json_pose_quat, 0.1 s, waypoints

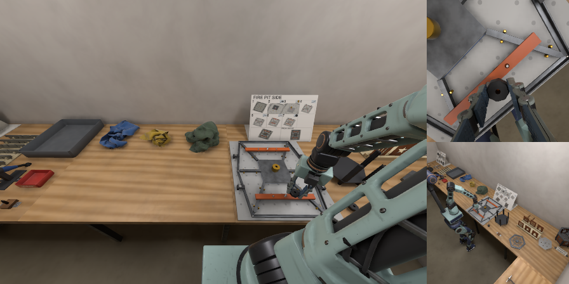R 298 -214 946, 0 0 -100, -49 -87 0, 34. Base. Camera 2 135 1512, 73 0 -69, 0 -100 0
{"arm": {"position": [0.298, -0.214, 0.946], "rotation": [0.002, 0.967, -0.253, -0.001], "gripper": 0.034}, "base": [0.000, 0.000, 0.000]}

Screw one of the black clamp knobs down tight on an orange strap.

{"arm": {"position": [0.304, -0.194, 0.940], "rotation": [-0.006, 0.981, -0.194, -0.003], "gripper": 0.025}}
